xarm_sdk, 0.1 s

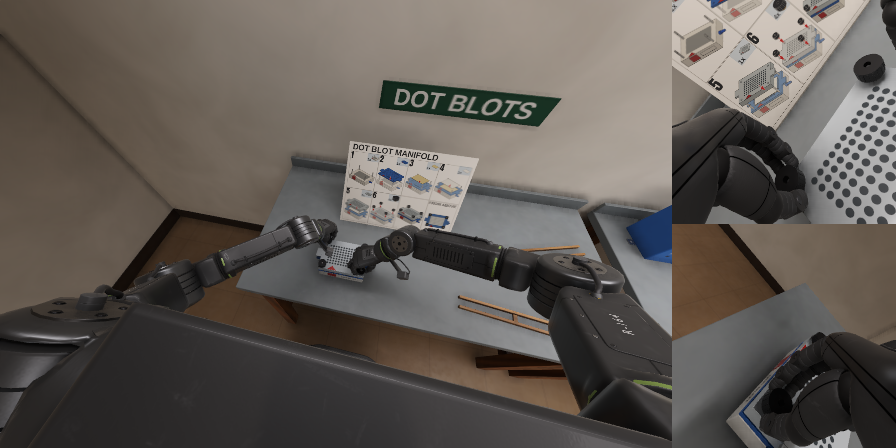R 401 -3 78, 1 -1 -100, -21 98 -1, 19, tips 13 24 105, 20 55 106, 5 57 106, -9 34 55, -18 32 50. L 484 124 79, 0 -1 -100, -95 32 0, 20, tips 13 -24 104, 20 -55 105, 5 -58 105, -8 -34 56, -17 -32 50. Base. Camera 123 17 748, 54 12 -83, 22 -98 0
right.set_servo_cartesian([401.5, -2.8, 77.9, -179.5, 0.2, -168.1])
right.set_gripper_position(203)
right.move_thumb(12.7, 24.4, 105.2)
right.move_index(20.5, 55.0, 105.9)
right.move_middle(5.3, 57.4, 105.9)
right.move_ring(-8.6, 34.0, 55.4)
right.move_little(-18.2, 32.4, 50.2)
left.set_servo_cartesian([484.2, 123.9, 79.4, 179.9, -0.4, -108.4])
left.set_gripper_position(208)
left.move_thumb(12.7, -24.3, 104.4)
left.move_index(20.0, -54.8, 105.4)
left.move_middle(5.2, -58.4, 105.3)
left.move_ring(-8.1, -33.8, 55.6)
left.move_little(-17.5, -32.5, 50.1)
base.move(0.0, 0.0, 0.0)

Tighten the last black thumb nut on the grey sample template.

right.set_servo_cartesian([401.3, -2.2, 78.7, -179.7, 0.1, -166.4])
right.set_gripper_position(34)
right.move_thumb(13.7, 33.8, 102.1)
right.move_index(19.4, 50.7, 104.3)
right.move_middle(5.3, 52.3, 103.8)
right.move_ring(-8.6, 34.0, 53.4)
right.move_little(-17.2, 32.9, 48.7)
left.set_servo_cartesian([483.9, 124.4, 78.7, 180.0, 0.2, -106.9])
left.set_gripper_position(168)
left.move_thumb(12.7, -26.4, 104.3)
left.move_index(19.8, -51.8, 105.2)
left.move_middle(5.1, -58.9, 105.2)
left.move_ring(-8.2, -33.9, 55.4)
left.move_little(-17.2, -32.5, 50.2)
base.move(0.0, -0.1, 0.0)
